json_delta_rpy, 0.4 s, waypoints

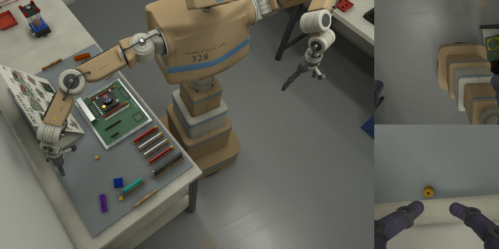R 176 -790 85, 2 -21 -98, 100 7 0, 30, tips 0 -24 146, 0 23 147. L 368 254 361, 0 0 -100, 0 -100 0, 126, tips 0 75 146, 0 -74 147. Base. Camera 845 -474 1388, -42 20 -88, 43 90 0

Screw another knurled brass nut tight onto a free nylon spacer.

{"right": {"position": {"x": -14.5, "y": -17.4, "z": -11.1}, "rotation": {"roll": -1.5, "pitch": 0.0, "yaw": 7.8}, "index": {"index_x": 0.0, "index_y": 0.1, "index_z": 0.0}}, "left": {"position": {"x": 0.5, "y": 0.1, "z": -0.3}, "rotation": {"roll": 0.0, "pitch": 0.1, "yaw": 0.0}}, "base": {"forward": -0.1, "left": -0.1, "turn_left": 0.0}}
